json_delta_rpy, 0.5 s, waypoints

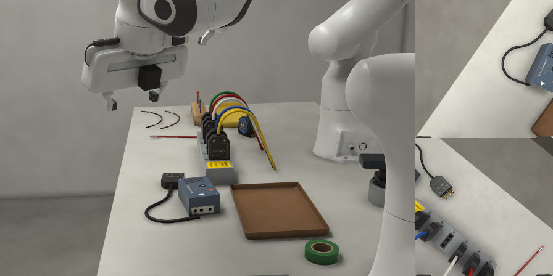R 482 -307 347, 38 28 -88, 73 -68 10, 80. L 543 207 287, 19 -24 -95, -73 -69 3, 80. Camera 344 1148 493, 6 -96 -28, -100 -6 -1

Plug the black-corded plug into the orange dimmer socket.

{"right": {"position": {"x": 0.1, "y": -0.1, "z": -0.1}, "rotation": {"roll": 0.1, "pitch": 0.0, "yaw": 0.0}}, "left": {"position": {"x": -15.5, "y": -167.6, "z": -99.4}, "rotation": {"roll": -1.1, "pitch": -1.1, "yaw": -23.0}}}
